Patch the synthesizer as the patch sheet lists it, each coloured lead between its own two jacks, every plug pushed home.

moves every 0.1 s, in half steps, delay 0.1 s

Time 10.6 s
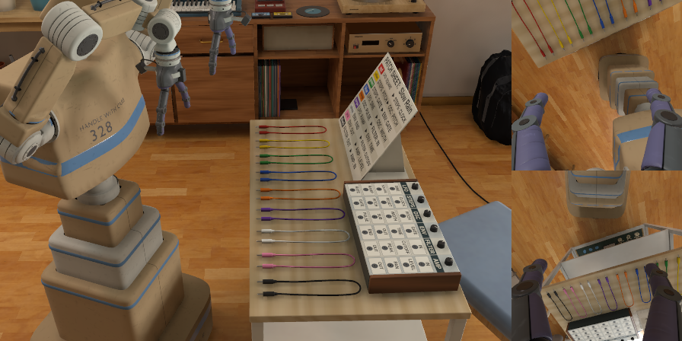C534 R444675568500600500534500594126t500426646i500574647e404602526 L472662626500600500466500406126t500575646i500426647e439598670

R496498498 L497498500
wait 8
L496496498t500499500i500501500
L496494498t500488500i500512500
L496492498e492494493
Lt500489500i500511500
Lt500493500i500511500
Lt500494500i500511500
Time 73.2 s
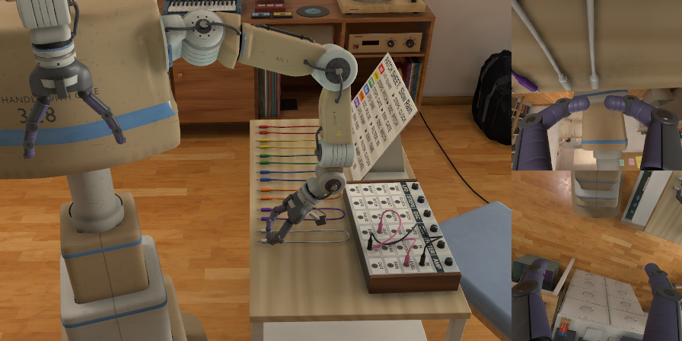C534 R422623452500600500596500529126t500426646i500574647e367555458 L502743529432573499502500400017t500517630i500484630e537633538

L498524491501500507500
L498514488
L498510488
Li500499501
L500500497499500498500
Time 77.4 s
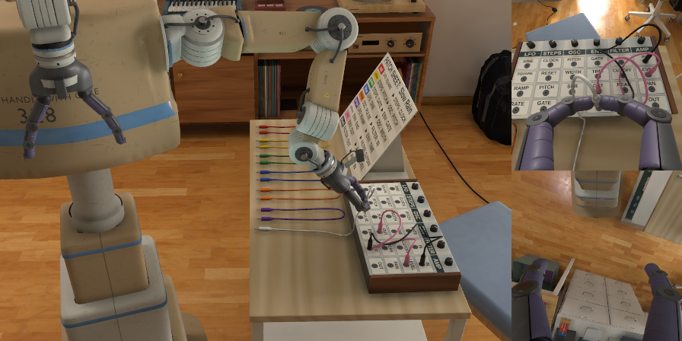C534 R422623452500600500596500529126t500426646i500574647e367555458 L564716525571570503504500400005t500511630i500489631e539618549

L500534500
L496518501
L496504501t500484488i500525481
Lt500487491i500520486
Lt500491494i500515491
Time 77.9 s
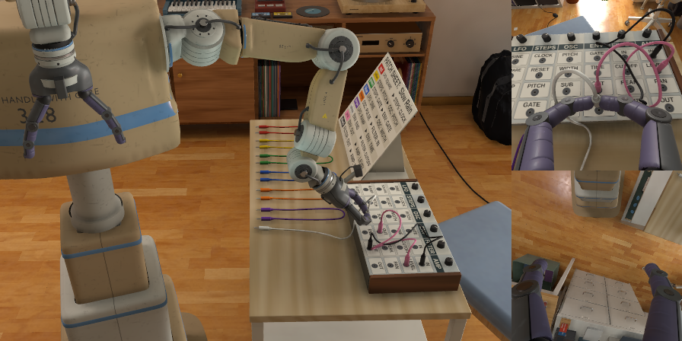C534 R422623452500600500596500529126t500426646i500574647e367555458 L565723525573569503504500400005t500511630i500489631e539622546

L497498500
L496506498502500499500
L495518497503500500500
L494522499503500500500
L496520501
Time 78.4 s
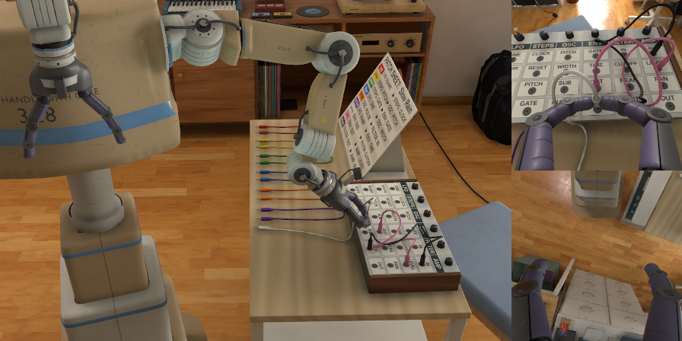C534 R422623452500600500596500529126t500426646i500574647e367555458 L565726525573569504504501400005t500511630i500489631e538625543

L498516501
L498510501
L497508500
L497506500
L497504500t500489493i500517489
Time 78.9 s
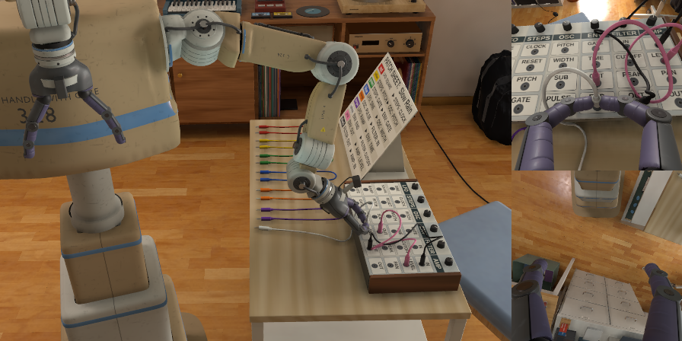C534 R422623452500600500596500529126t500426646i500574647e367555458 L564730525573568504504501400005t500511630i500489631e538628541

Lt500488491i500520486
L498500501t500486490i500523484
Lt500484488i500525481
Lt500482486i500528477
L497498500t500481485i500529476
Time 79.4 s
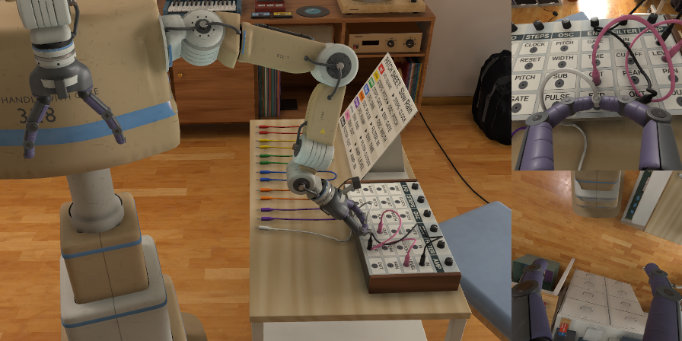C534 R422623452500600500596500529126t500426646i500574647e368556458 L565731525573569504504501400005t500511630i500489631e538628540

L497504500t500481486i500528477
L498508501t500482487i500527478
L498508501t500481485i500529476
L498510501
L498512501t500481486
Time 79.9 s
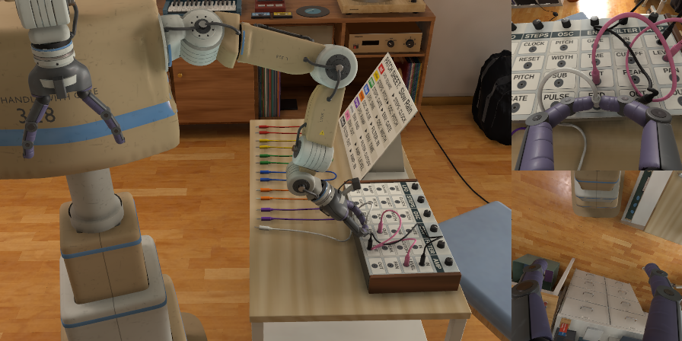C534 R422623452500600500596500529126t500426646i500574647e368556458 L565731525573568504504501400005t500511630i500489631e538629540

L500514500
L500516500501500502500
L500512500
L500514500
L500516500
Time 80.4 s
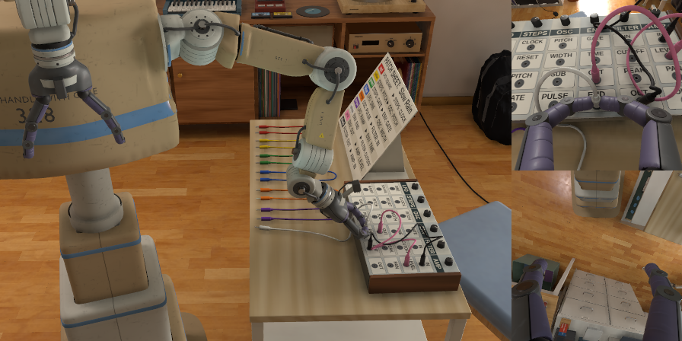C534 R422623452500600500596500529126t500426646i500574647e368556458 L565733525573568505504502400005t500511629i500489630e538630539

L500516500
L500518500
hold
hold
L498506501t500483488i500527480
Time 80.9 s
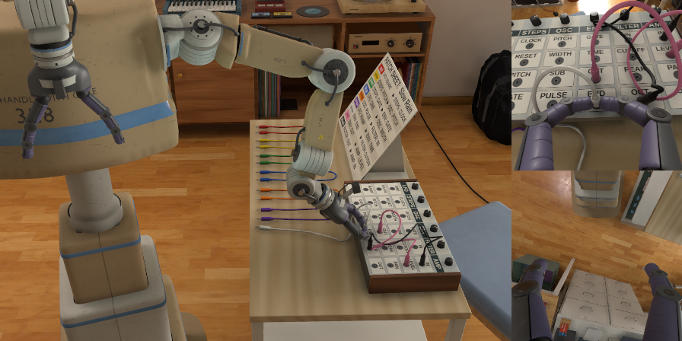C534 R422623452500600500596500529126t500426646i500574647e368556458 L565734525573568505504502400005t500510629i500488630e537631538

L498500501t500492495i500514493
L500498500t500501500i500501500
Lt500503500i500498500
L500498500t500505500i500495500
hold
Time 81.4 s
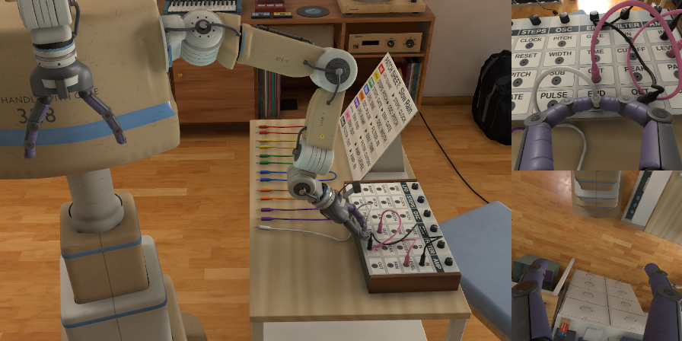C534 R422623452500600500596500529126t500426646i500574647e368556458 L565734525572569504504502400008t500512629i500488630e538630539

hold
Li500498500
Lt500501500
hold
L497496502
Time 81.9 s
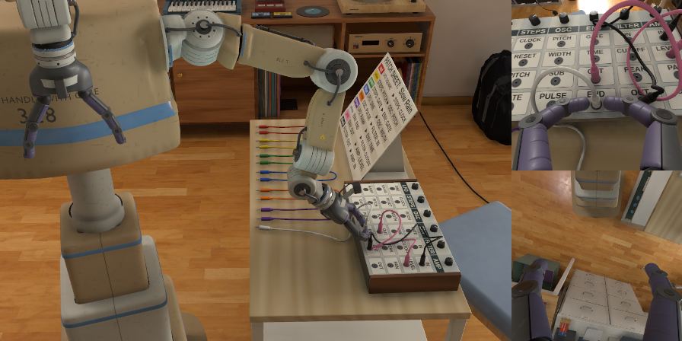C534 R422623452500600500596500529126t500426646i500574647e367555458 L565734525573569504504502400016t500516629i500484630e538630539

hold
hold
L498496501
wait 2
L498476501498500501500t500512501i500488500
L498454501500500503500t500517503i500483502
L497440502501500504500t500515502
L496434501501500507500
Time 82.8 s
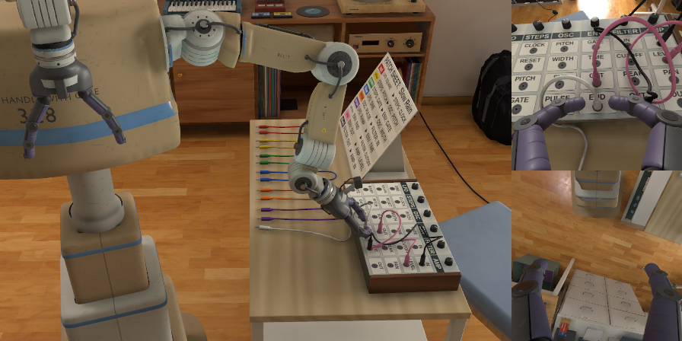C534 R422623452500600500596500529126t500426646i500574647e367555458 L565728525571570504504502400040t500529631i500472631e539624544

L490432503499500511500i500497500
L478434508500502516500
L453444515501502527500
L426454523501502540500
L407462528502502547500e473460568
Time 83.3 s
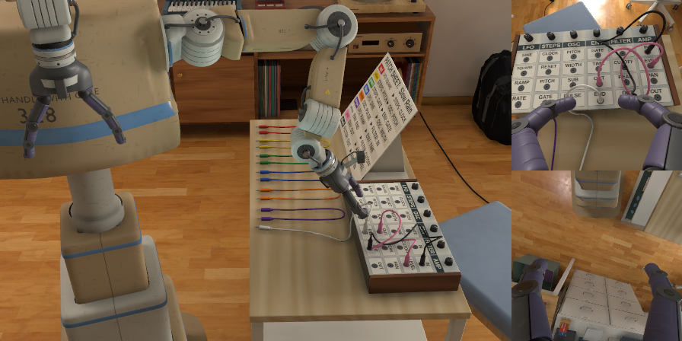C534 R422623452500600500596500529126t500426646i500574647e367555458 L557712527558582503503502400050t500534632i500467632e536609559

Re505502503 L398468530500504551500e470464568
L394480531500504554500e471468554
L398492533503504554500t500494499i500506499e474476541
L408516525501502553500t500488499i500512499e486488524
L418540522500502554500e500506500
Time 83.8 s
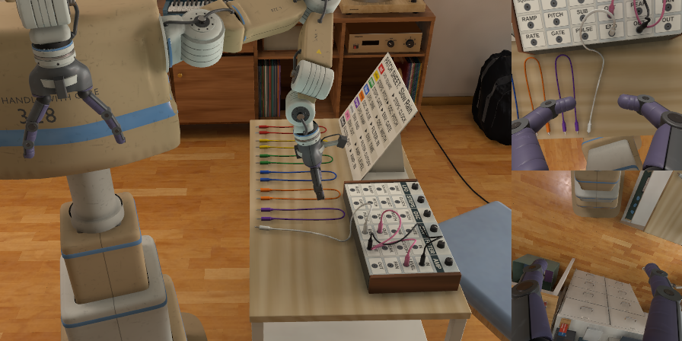C534 R422623452500600500596500529126t500426646i500574647e368556458 L530707535514599503498503400045t500531631i500469632e529602573

L429556521501504556500i500512499e513518482
L434566520501504556500t500496499i500506499
L435568518500502554500t500498499i500505499
L438564519500502551500i500502500
L448556518499504544500t500498500
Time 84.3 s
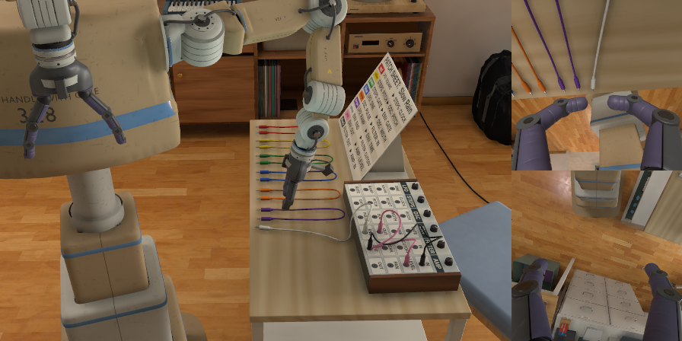C534 R422623452500600500596500529126t500426646i500574647e367556458 L510724540465594504494502400021t500520630i500482630e536611561

L456546515499504534500t500501500
L468530511499502524500t500497498i500506497
L476518509500500516500t500498500i500501500
L487508506499500508500t500496499i500505498
Lt500499501i500497501
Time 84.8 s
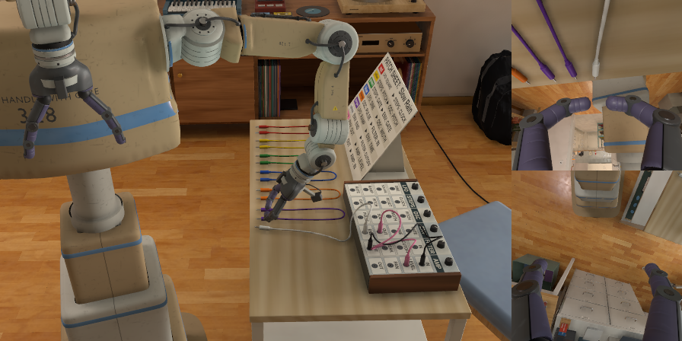C534 R422623452500600500596500529126t500426646i500574647e367555458 L500734543442582505491500400016t500518629i500486629e538620550

hold
hold
hold
hold
L499500498
hold
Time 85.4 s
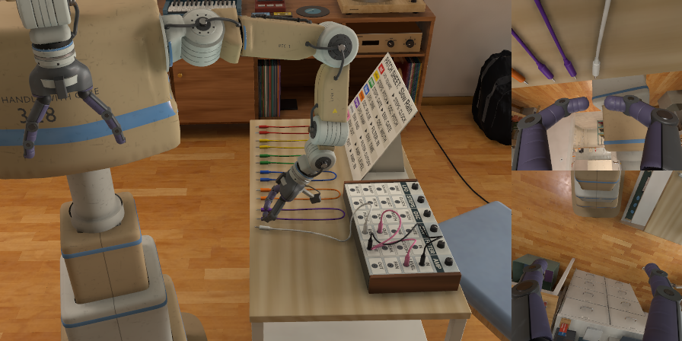C534 R422623452500600500596500529126t500426646i500574647e367556458 L500734543442581505491500400017t500517630i500483630e538620549

hold
hold
L497514502502504506500
L498534501503508513500
L498548501505510519500e490572446
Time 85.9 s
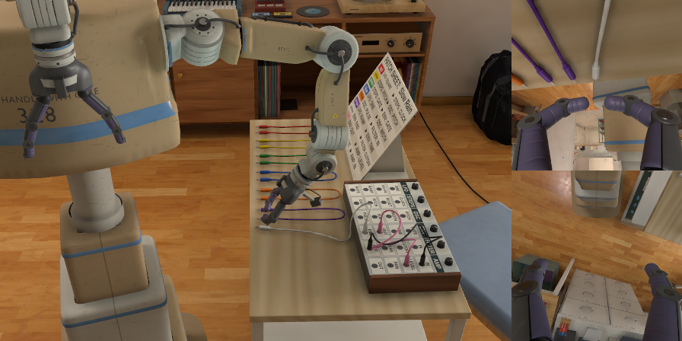C534 R422623452500600500596500529126t500426646i500574647e367556458 L500738543438578507488500401017t500517630i500483630e538625544

L497550500503512520500e481580451
L494536492501508514500
L493520482499504506500
L496510483
L497508487
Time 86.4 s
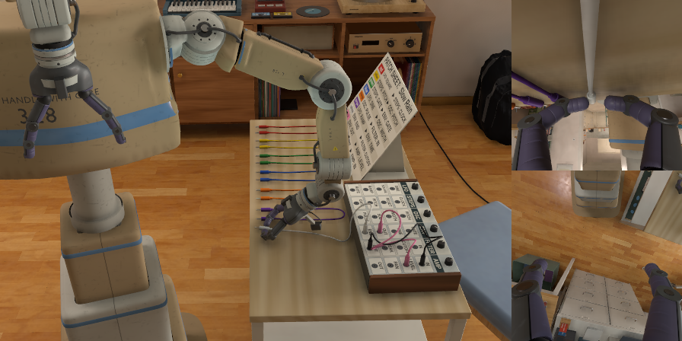C534 R422623452500600500596500529126t500426646i500574647e367556458 L500747540431571513482500402017t500517630i500483630e535638535

L498504491500500500500
hold
Lt500501501i500501501
Lt500496501i500504501
hold
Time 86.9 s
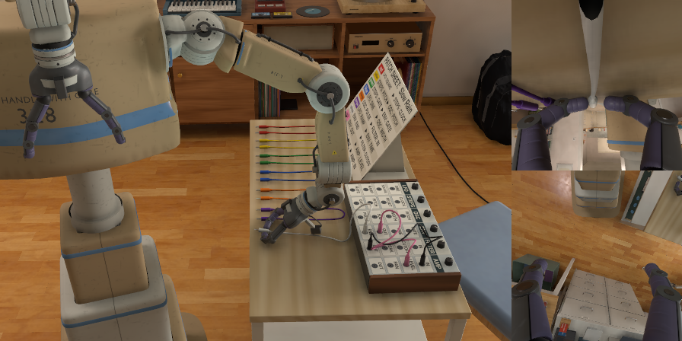C534 R422623452500600500596500529126t500426646i500574647e367556458 L500748539430571513482500402016t500516629i500483630e534639534

Li500505500
Lt500497500i500505500
Lt500497500i500505500
Li500500501
Lt500496496i500510494
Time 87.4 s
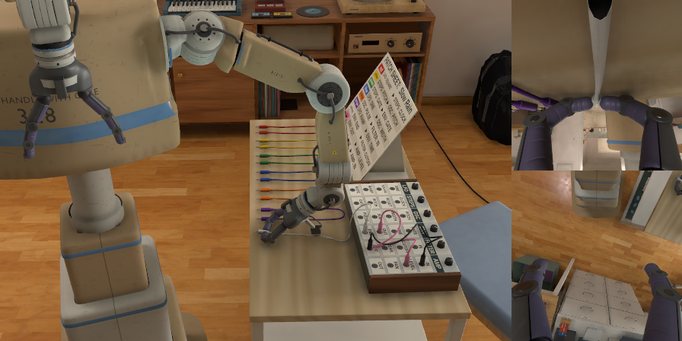C534 R422623452500600500596500529126t500426646i500574647e368556458 L500748539430571513482500402007t500512630i500488631e534639534

Lt500489492i500520486
Lt500484487i500527478
Li500526479
Lt500483488i500528479
hold
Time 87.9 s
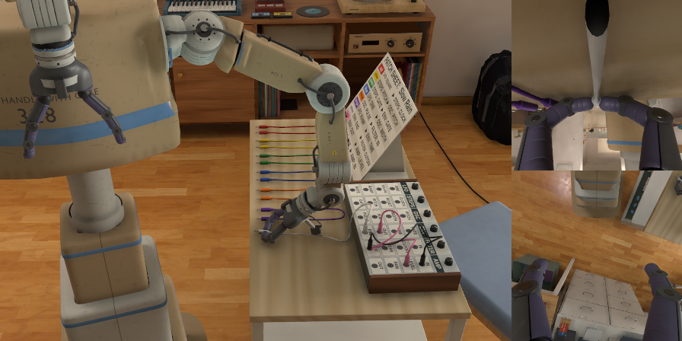C534 R422623452500600500596500529126t500426646i500574647e368556458 L500748539430571513482500402005t500511629i500489630e534639534

hold
L498480501498500491500i500528478
L503460500497500480500
L521442494495500471500t500484489i500526480
L543430486494500464500t500487492i500522485
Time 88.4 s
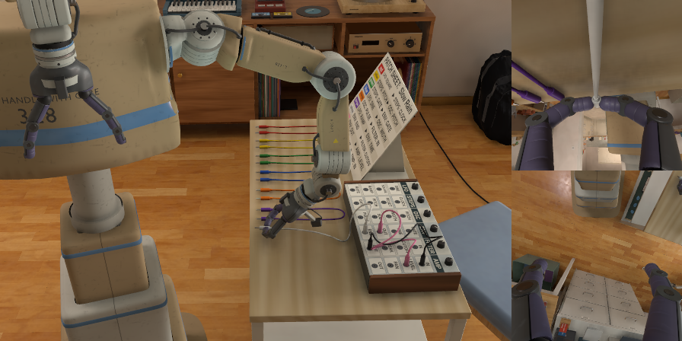C534 R422623452500600500596500529126t500426646i500574647e367556458 L502741538441580511482500402005t500511629i500489630e538628541

L568424476492500458500t500491494i500517489
L587420468491502453500t500490493i500518487
L596422467491502451500t500488492i500521485
L599424467493500449500t500486490i500523482
L599434467493500449500t500484489i500525480
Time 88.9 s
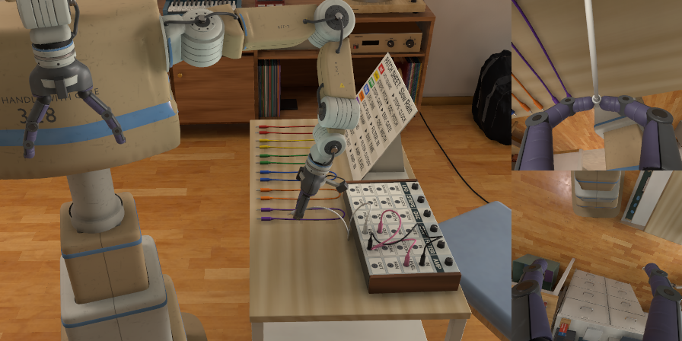C534 R422623452500600500596500529126t500426646i500574647e367556458 L526721530480598504482500402005t500511629i500490631e536610561

L603442466490500446500t500482487i500527477
L603454466490500446500
L601468466490500446500t500481487i500529477
L599478464490500446500i500529476
L598488465490500446500
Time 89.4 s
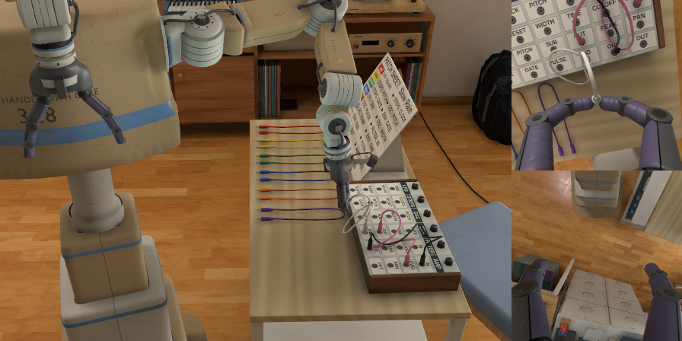C534 R422623452500600500596500529126t500426646i500574647e367556458 L555711520528596495482500402005t500511630i500489631e534607565

L596496467489500445500
L595502468490502446500
L586508472491500451500
L568516479492500461500
L544536485493500472500
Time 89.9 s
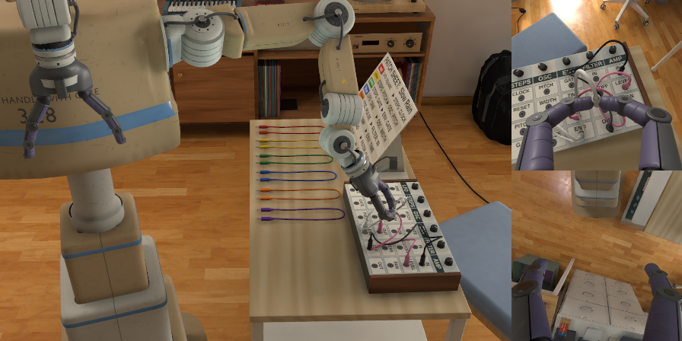C534 R422623452500600500596500529126t500426646i500574647e367556458 L581712512566574488482501402005t500510630i500489631e537612556

L522552492497502484500
L507550497498502491500
L500538500
L498518501t500482487i500528478
L497504502t500485490i500524483
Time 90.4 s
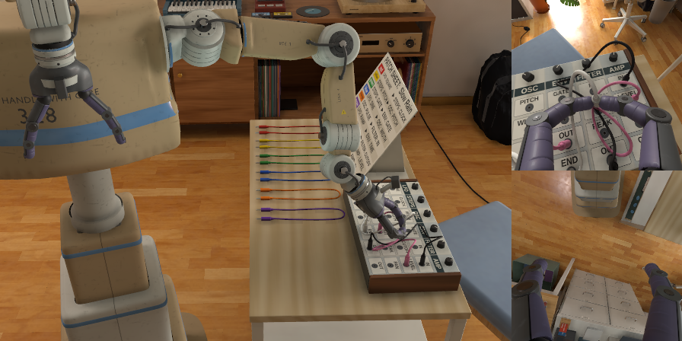C534 R422623452500600500596500529126t500426646i500574647e367556458 L584723511572568487482500402005t500510630i500489631e539621547

Lt500489493i500519488
Lt500491494i500516490
L499498498
L500502490503500500500
L502508483e502514470
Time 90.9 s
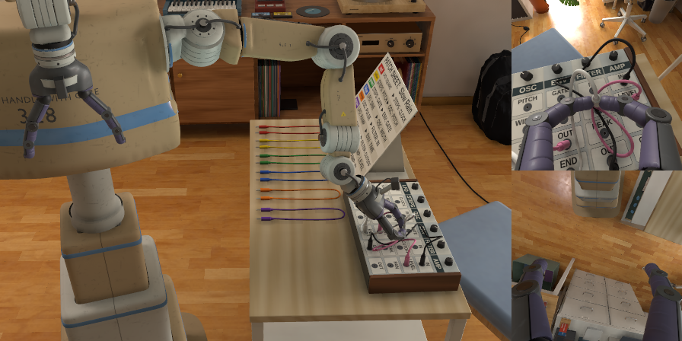C534 R422623452500600500596500529126t500426646i500574647e367556458 L584724510571569487482501402005t500511630i500489631e539621546

L501518489
L498522497
L492518509
L491508515
L489500522
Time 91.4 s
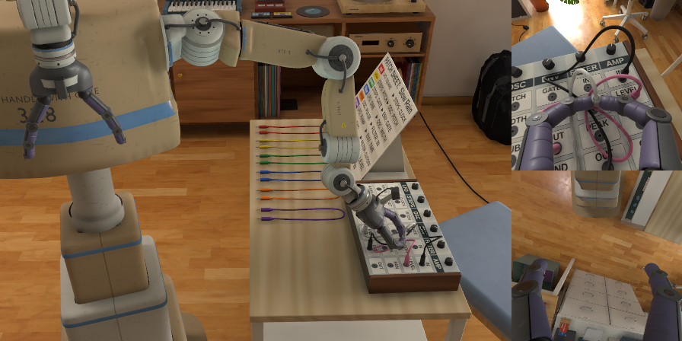C534 R422623452500600500596500529126t500426646i500574647e367555457 L584729509571569488482501402005t500511630i500489631e539625542

L488496523
L486496521
L489496519
L497496505
L504496492
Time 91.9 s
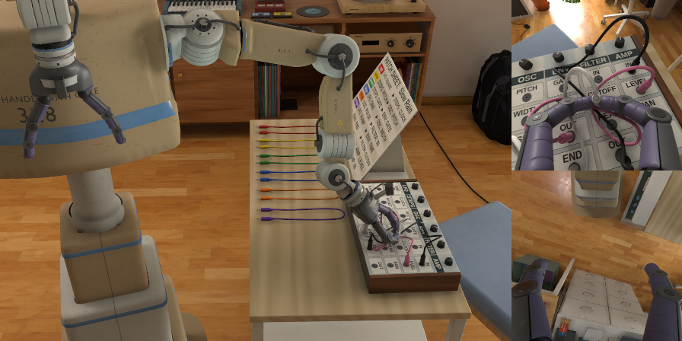C534 R422623452500600500596500529126t500426646i500574647e367555457 L582729514571569488482501402005t500511630i500489631e539624544

L507496484
L506496482
L502496490
L499494496
hold
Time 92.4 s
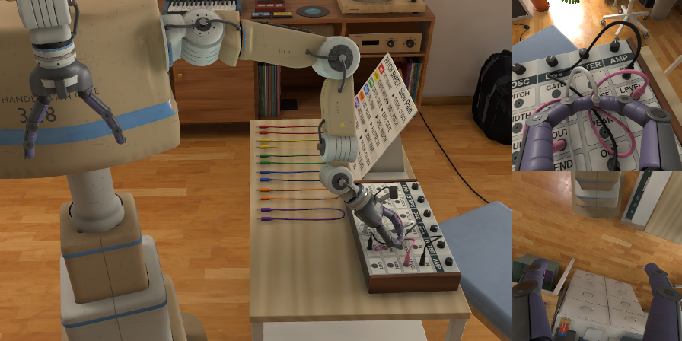C534 R422623452500600500596500529126t500426646i500574647e367555457 L584729510571569488482502402005t500511630i500489631e539624542

hold
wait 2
L498502501
L498506501
L497506502
L497506502
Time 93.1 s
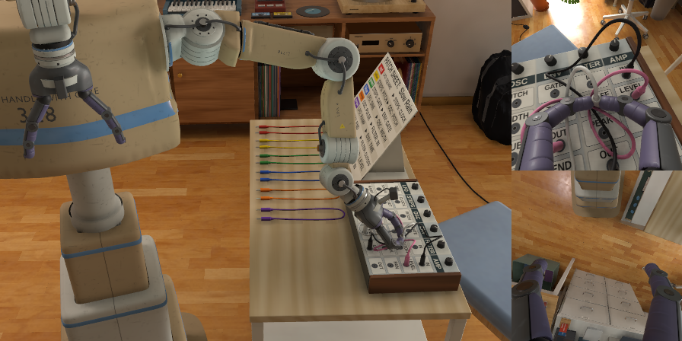C534 R422623452500600500596500529126t500426646i500574647e367555457 L584730510572569488482501402005t500511630i500489631e538625541

Lt500490493i500518489
Lt500488492i500521486
Lt500486491i500523484
Lt500484489i500526481
L497500500t500482486i500529477
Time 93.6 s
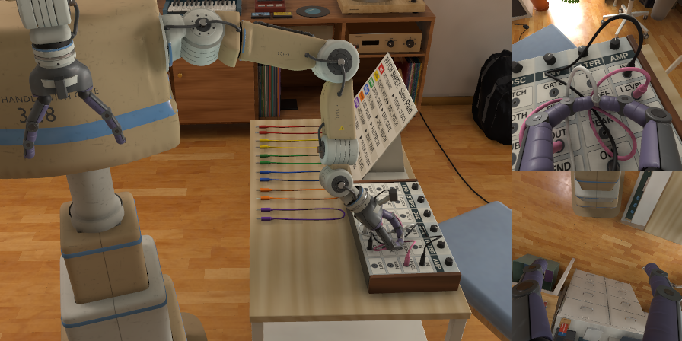C534 R422623452500600500596500529126t500426646i500574647e367555457 L584730510572569488482501402005t500510630i500489631e538626541

L497504500t500481485i500530475
L497508500
L498508501
L498510501
L498512501501500502500
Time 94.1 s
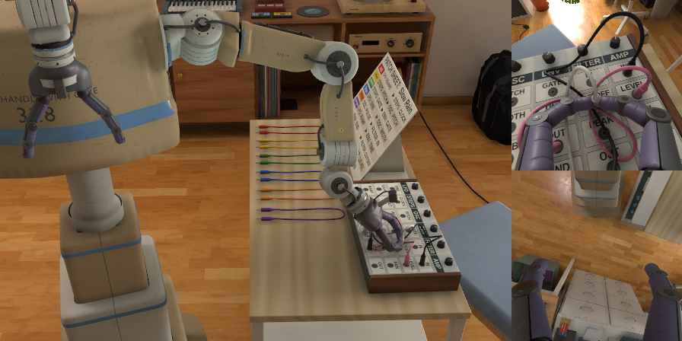C534 R422623452500600500596500529126t500426646i500574647e367555457 L584731510572569488482501402005t500510630i500489631e538627540

L498512501
L500510500
L500512500
L500514500500500500500
L500516500
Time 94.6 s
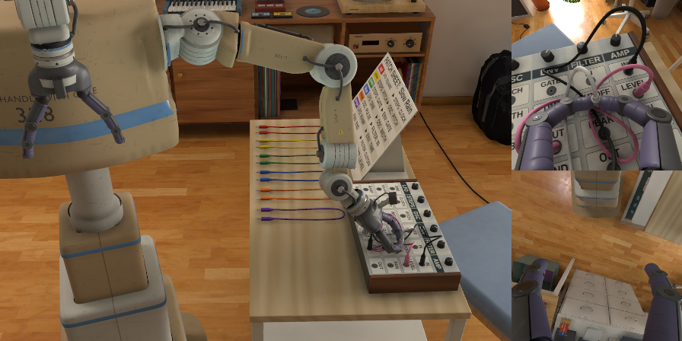C534 R422623452500600500596500529126t500426646i500574647e368555458 L584733510572569488482502402005t500510629i500488631e538628539

L501516502
L501518502
hold
hold
L500508500t500482487i500530477
L498498501t500487491i500523484
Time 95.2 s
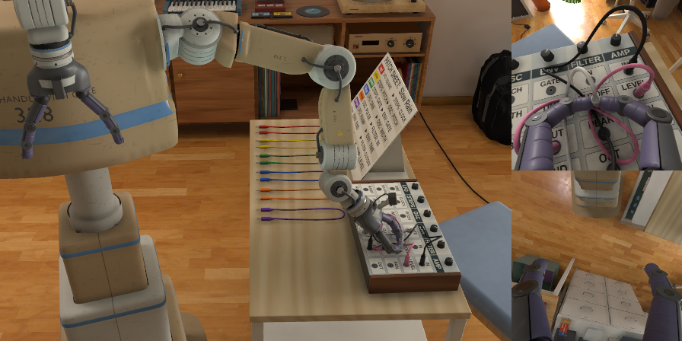C534 R422623452500600500596500529126t500426646i500574647e368556458 L584733510572568489482502402005t500510629i500488630e538628539

Lt500498498i500508495
L500498500t500506501i500496500
Lt500507501i500494500
Lt500507502i500493501
Li500494502
